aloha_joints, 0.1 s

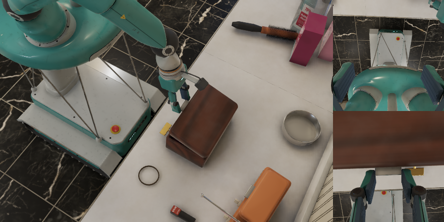R joints -9 39 108 -50 29 50, 543 -144 119, 27 0 -96, -1 -100 0, 40. L joints -35 25 79 -16 88 37, 438 35 401, 0 0 -100, 0 -100 0, 96. Torso joints 507. Camera 795 -694 1091, -24 44 -86, 86 52 3
[-0.612, 0.443, 1.371, -0.284, 1.535, 0.652, 1.00, -0.150, 0.687, 1.879, -0.872, 0.502, 0.872, 0.42, 0.507]

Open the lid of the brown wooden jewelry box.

[-0.611, 0.444, 1.371, -0.285, 1.535, 0.652, 1.00, -0.170, 0.664, 1.755, -0.691, 0.627, 0.681, 0.35, 0.507]
